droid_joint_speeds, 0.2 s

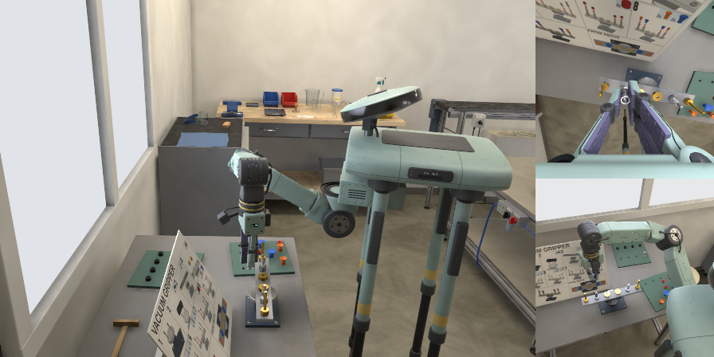R joints -11 119 -72 91 -59 105 85, 427 423 234, 0 -1 -100, 44 -90 1, 11. Torso joints 616. Base. Camera 183 1428 860, 19 -91 -36, -98 -21 4

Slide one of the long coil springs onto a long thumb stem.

[-0.54, -0.12, 0.03, -0.16, -0.15, 0.12, 0.38, 1.00, 0.003, 0.000, 0.000, 0.00]
